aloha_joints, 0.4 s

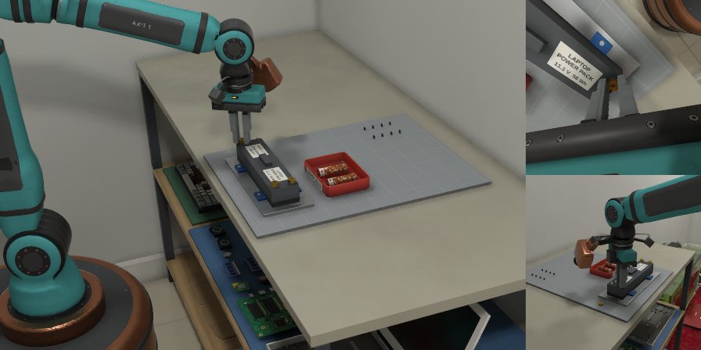R joints 1 -8 117 0 71 -70, 559 -10 73, -1 0 -100, -94 35 1, 14. Camera 542 -1786 898, 3 89 -46, 100 -7 -7
[0.019, -0.135, 2.039, 0.001, 1.241, -1.229, 0.13]

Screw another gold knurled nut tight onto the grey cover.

[0.016, -0.137, 2.041, -0.004, 1.236, -0.184, 0.00]
